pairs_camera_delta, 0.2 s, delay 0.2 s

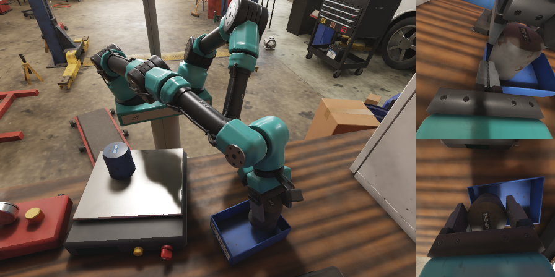R 160 172 557, 17 93 32, -89 29 -36, 75. L 175 160 641, 40 81 -44, -90 27 -34, 2. Camera 1431, 3 -75 -66

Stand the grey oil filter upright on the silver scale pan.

R: position x=-45 y=-59 z=-39 rotation rx=-0.1 ry=+0.4 rz=+0.4 grip=-17 | L: position x=-1 y=+1 z=+1 rotation rx=+0.2 ry=-0.1 rz=+0.0 grip=-2
